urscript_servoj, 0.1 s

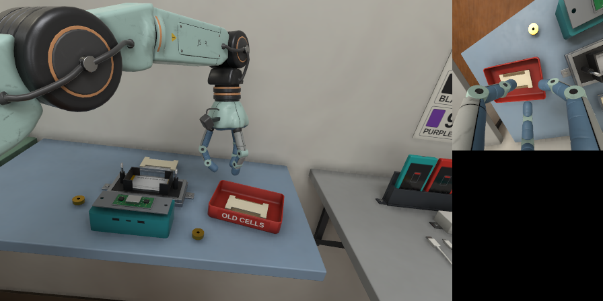R joints 33 53 35 -7 89 -65, 505 -398 966, -19 -12 -97, 83 52 -23, 43, tips 0 -30 146, 25 14 146, -25 15 146. Torso joints 221. Camera -53 -348 1275, 90 -7 -44, -2 -99 12
servoj([0.5840, 0.9218, 0.6150, -0.1138, 1.5550, -1.1332])
rq_move(178)
set_thumb([0.000, -0.030, 0.146])
set_index([0.025, 0.014, 0.146])
set_middle([-0.025, 0.015, 0.146])
set_torso([0.221])

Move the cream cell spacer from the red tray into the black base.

servoj([0.5419, 0.9055, 0.6891, -0.3343, 1.4633, -1.3722])
set_index([0.025, 0.015, 0.146])
set_middle([-0.026, 0.015, 0.146])
